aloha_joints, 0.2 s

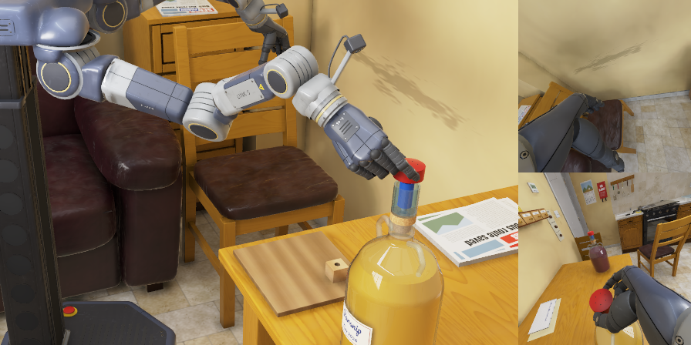R joints 20 82 40 51 -31 -63 47, 680 -604 405, 76 9 -64, 12 -99 0, 27, tips 13 18 124, 15 75 125, 6 45 63, -10 43 56, -22 41 51. L joints 43 96 -82 100 62 -103 103, 520 235 271, 3 -5 -100, -63 -77 2, 96, tips 15 12 123, 21 -106 124, 4 -106 125, -13 -107 122, -28 -104 102. Torso joints 549. Base. Camera 398 -1660 950, 4 88 -47, 100 -3 2
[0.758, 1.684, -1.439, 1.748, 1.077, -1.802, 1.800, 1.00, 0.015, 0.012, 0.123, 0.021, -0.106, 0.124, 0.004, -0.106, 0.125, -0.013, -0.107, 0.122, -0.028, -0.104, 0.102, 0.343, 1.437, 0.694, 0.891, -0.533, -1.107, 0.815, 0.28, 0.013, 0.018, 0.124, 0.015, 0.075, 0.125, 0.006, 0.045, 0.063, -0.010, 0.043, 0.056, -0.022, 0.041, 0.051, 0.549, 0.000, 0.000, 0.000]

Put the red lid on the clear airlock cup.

[0.758, 1.684, -1.439, 1.748, 1.077, -1.802, 1.800, 1.00, 0.015, 0.012, 0.123, 0.021, -0.106, 0.124, 0.004, -0.106, 0.125, -0.013, -0.107, 0.122, -0.028, -0.104, 0.102, 0.342, 1.435, 0.695, 0.892, -0.532, -1.105, 0.814, 0.13, 0.015, 0.038, 0.120, 0.017, 0.055, 0.121, 0.006, 0.045, 0.063, -0.010, 0.044, 0.056, -0.021, 0.041, 0.052, 0.549, 0.000, 0.000, 0.000]
